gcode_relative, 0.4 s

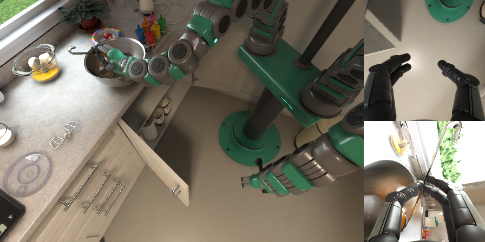R 863 -271 922, 51 -86 -8, -13 -17 98, 0, tips 0 -10 145, 12 10 147, -12 2 145. L 478 374 564, -10 -13 -99, -91 42 4, 55, tips 0 36 145, 12 -36 147, -12 -35 146. Camera 804 401 1395, -19 -46 -87, -90 43 -4

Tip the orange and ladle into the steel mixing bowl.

T1 G91 G1 X9.1 Y5.0 Z-2.9 A-3.6 B7.3 C-0.1 S0.0
T2 G91 G1 X0.0 Y0.0 Z0.0 A0.0 B0.0 C0.0 S55.2
